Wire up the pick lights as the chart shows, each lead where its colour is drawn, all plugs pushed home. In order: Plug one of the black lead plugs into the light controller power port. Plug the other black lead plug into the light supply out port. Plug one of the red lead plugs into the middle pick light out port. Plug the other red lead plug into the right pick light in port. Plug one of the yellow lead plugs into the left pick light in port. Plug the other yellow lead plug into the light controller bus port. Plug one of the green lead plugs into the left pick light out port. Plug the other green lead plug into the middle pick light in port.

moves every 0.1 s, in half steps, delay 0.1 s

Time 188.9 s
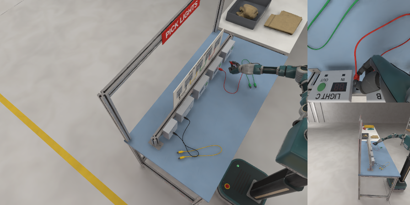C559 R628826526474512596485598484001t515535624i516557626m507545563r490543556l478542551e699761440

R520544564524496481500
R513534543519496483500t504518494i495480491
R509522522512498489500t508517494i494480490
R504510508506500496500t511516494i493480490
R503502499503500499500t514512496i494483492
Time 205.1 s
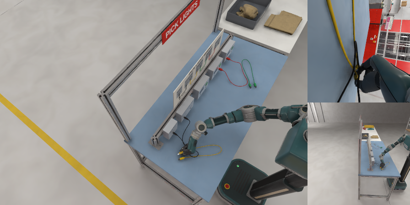C559 R518840349422561485519500402000t510538624i520558627m506544568r490540560l479539555e628796401

R560446455502500501500t505509498i498487496m500500497r500501497l500501498
R567456447506502500500m500500497l500501498
R570464446511504498500t505512496i502486495
R570468446519508494500t504512497i502487496m500501498r499501499l500501499
R568472450526510492500l500501499e505506498
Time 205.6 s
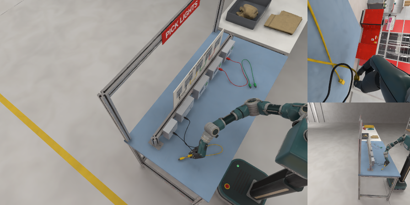C559 R535828338422562490517506402001t513535625i517557627m506544564r490541557l479540552e634795410

R562472468530512493500m500501499
R554472497530514493500t503513496i502486495r500501499l500501499
R538472536530514493500t503515495i502484494
R523472567530514491500t503517494i502482493r500501499
R517472586532514492500t504519493i503481492
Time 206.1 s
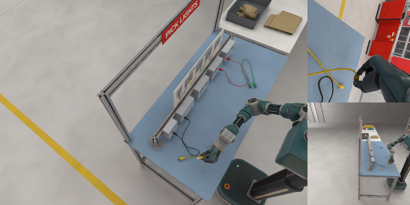C559 R549821339426566516507531405001t513535625i516557627m506545563r490542556l478542551e635793412

R515472592532514492500t504521492i504479491
R516474594530514491500t504523492i504477491
R517476593530512491500t504522492i503477490
R515482592532512492500
R515488592532514492500
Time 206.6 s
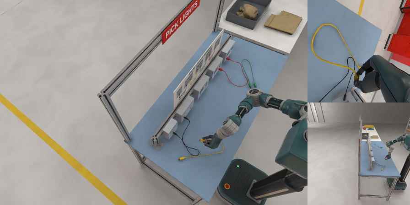C559 R554814365434562543499556417000t512535625i516557626m506545563r490543556l478542551e636783423

R515496592530514491500
R515502592530514491500t504520493i504479491
R516504594532512492500t504518494i504481493
R516506594532512494500t503512496i502487495
R516514594532514494500t503511497i501487496
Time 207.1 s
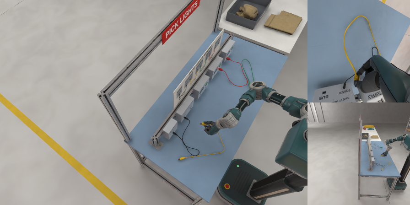C559 R558813392444550566495578437000t513536625i519557627m506545563r490543556l478542551e641776430

R515524592530514491500
R515532592530512491500
R515538592532512494500t503514496i502485495
R516542594532514494500t502513496i502486495
R516544594530514491500t502515495i502484494
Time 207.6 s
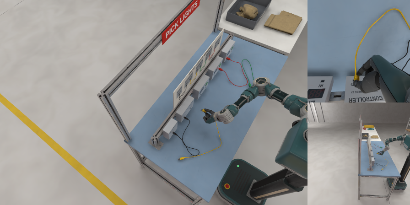C559 R562821418456531584494593463001t513535625i516557627m506545563r490543556l478542551e646775433

R516542594530512491500t503517494i503482493
R515542592532512494500t503519494i503481493
R515540584532512494500t504521493i504479492
R514538570528512493500t504523492i504477490
R509530548521508495500
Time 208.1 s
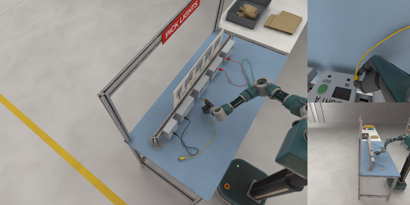C559 R566832444469508595498600491001t513535625i516557627m506545563r490543556l478542551e647777432

R503520527514506496500
R502508511
R501502503502500501500t505517495i501484494
Rt505512497i500489496
R499498496
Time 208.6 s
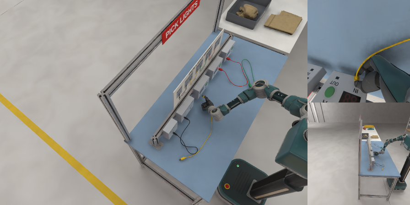C559 R567835450472500596500600500000t511535625i519556627m506545563r490543556l478542551e646779431

Ri499488496
hold
hold
R499496497
hold
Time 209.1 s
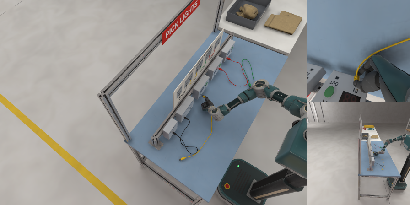C559 R567835450472500596500600500001t513535625i516557627m506545563r490543556l478542551e646779431

hold
hold
R497500501497496503500
R496500505494492506500
R495498507494492506500
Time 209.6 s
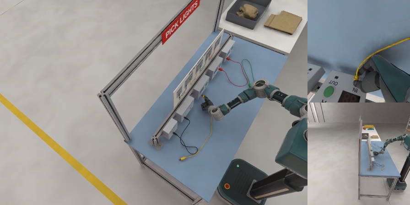C559 R566835451469502595498600497001t513535625i516557627m506545563r490543556l478542551e647778432

R496498505496494505500
R495498502499496504500
R493498502
R492498504500500500500
R493498502
